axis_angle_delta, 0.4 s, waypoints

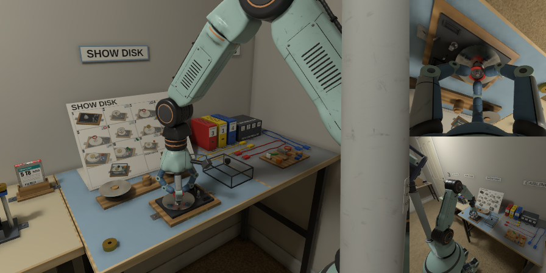R 419 132 44, 0 0 -100, -4 100 0, 27, tips 0 -23 132, 18 10 132, -18 10 132. Base. Camera -146 457 464, 75 -56 -35, -60 -80 0

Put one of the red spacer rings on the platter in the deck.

position: -0.1 0.1 -0.3; rotation: -0.56 0.83 0.00 0.1; gripper: 1.2; thumb: 0.0 0.1 -0.1; index: -0.3 -0.2 -0.1; middle: 0.3 -0.2 -0.2
base: 0.0 0.0 0.0
